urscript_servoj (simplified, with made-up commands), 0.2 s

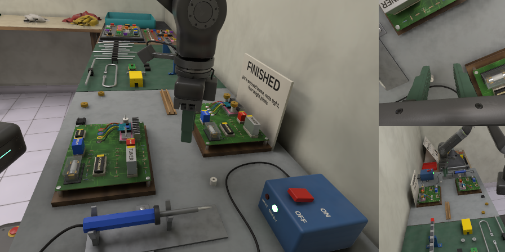R joints -17 43 82 0 55 17, 579 87 104, -1 0 -100, 1 100 0, 34. Torso joints 428. Base. Camera 613 -329 361, -7 86 -51, 99 12 7
servoj([-0.2882, 0.7500, 1.4336, 0.0065, 0.9636, 0.2939])
rq_move(176)
set_torso([0.428])
set_base([0.000, 0.000, 0.0000])

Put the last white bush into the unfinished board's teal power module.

servoj([-0.2258, 0.8340, 1.3103, -0.0018, 0.9937, 0.2012])
set_base([0.000, 0.000, -0.0001])
